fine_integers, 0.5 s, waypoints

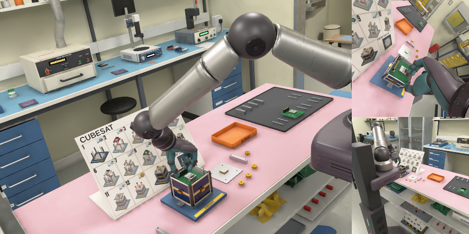R 480 314 1009, -1 3 -100, 7 -100 -3, 32, tips 15 25 124, 23 72 125, 6 72 125, -10 40 65, -21 39 59. Base. Camera -223 833 1585, 73 -55 -41, -64 -75 -14
48045,31362,100902,-31052,-1082,84,3182,1515,2538,12383,2343,7199,12501,608,7241,12466,-1016,4040,6531,-2138,3892,5890,0,0,0

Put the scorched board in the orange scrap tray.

49639,27374,100702,-31231,-1086,10,3302,1453,2264,12420,2345,7043,12584,610,7012,12451,-1031,4052,6509,-2082,3938,5936,19,15,6
